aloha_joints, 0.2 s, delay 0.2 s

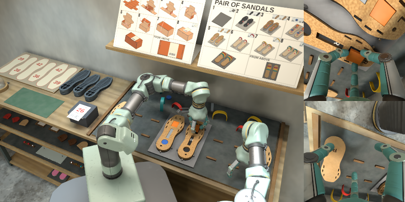R joints 99 9 -83 70 -127 123 73, 560 -11 85, 1 2 -100, -60 80 1, 110, tips 0 -63 147, 55 31 147, -55 32 146. L joints 98 53 -84 103 -126 125 115, 481 296 64, 0 0 -100, -31 95 0, 35, tips 0 26 146, 21 -12 146, -23 -13 146. Torso joints 183. Base. Camera 12 -572 1076, 20 73 -65, 96 -29 -2
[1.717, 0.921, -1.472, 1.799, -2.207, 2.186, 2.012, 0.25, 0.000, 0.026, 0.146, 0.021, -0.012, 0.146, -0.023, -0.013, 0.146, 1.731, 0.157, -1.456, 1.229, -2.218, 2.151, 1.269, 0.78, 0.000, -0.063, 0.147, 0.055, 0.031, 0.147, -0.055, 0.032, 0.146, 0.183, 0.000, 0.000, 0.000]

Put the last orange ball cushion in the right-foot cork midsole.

[1.688, 0.963, -1.434, 1.915, -2.251, 2.118, 2.077, 0.14, 0.000, 0.023, 0.146, 0.021, -0.010, 0.145, -0.020, -0.011, 0.145, 1.731, 0.157, -1.455, 1.230, -2.219, 2.151, 1.270, 0.78, 0.000, -0.064, 0.147, 0.055, 0.032, 0.147, -0.054, 0.032, 0.146, 0.183, 0.000, 0.000, 0.000]
